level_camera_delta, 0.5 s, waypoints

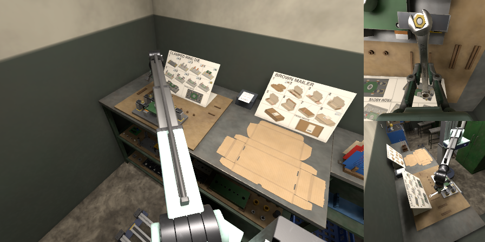R -166 670 1024, 0 100 0, -87 -1 49, 17. Base. Camera 792, 0 70 72, 100 0 0

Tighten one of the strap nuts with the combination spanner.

R510500493500513500492 B500500500
